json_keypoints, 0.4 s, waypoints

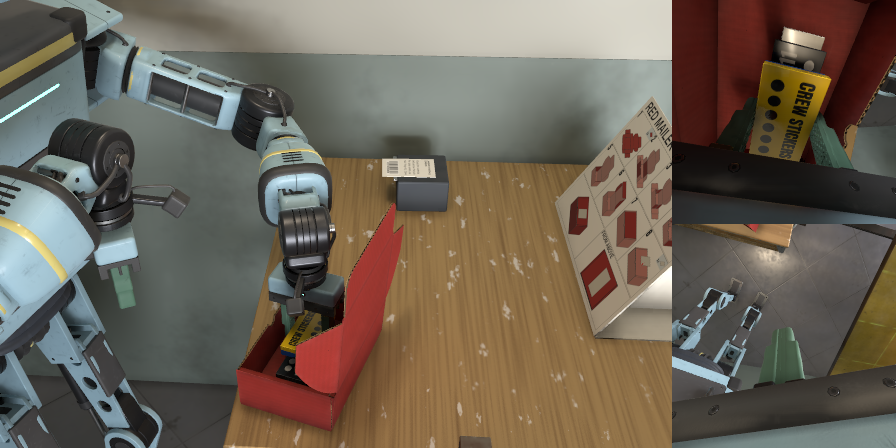R 343 -148 295, 2 -1 -100, 68 -74 2, 0. L 488 90 65, 0 0 -100, -100 2 0, 55. Base. Camera 860 -729 917, -30 76 -58, 93 36 -1
{"right": {"points": [340.8, -146.4, 414.7, 336.1, -140.4, 294.5, 349.6, -155.2, 295.0]}, "left": {"points": [488.9, 89.6, 184.6, 451.1, 90.7, 64.7, 525.8, 89.5, 64.4]}, "base": [0.0, 0.0, 0.000]}

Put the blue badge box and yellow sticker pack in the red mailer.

{"right": {"points": [340.6, -147.2, 415.0, 335.3, -140.2, 294.8, 350.6, -156.9, 295.3]}, "left": {"points": [487.9, 89.5, 157.6, 453.3, 90.7, 37.7, 522.4, 89.4, 37.6]}, "base": [0.1, 0.1, 0.000]}
